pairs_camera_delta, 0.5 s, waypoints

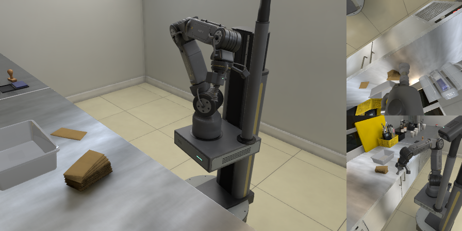R 136 -48 953, -18 98 11, 49 18 -85, 40. Base. Camera 630, 0 -89 -45

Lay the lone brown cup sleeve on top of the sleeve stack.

position x=-188 y=+8 z=+51 rotation rx=-4.2 ry=+30.1 rz=+11.2 | base forward=+0 left=+0 turn_left=+0.0
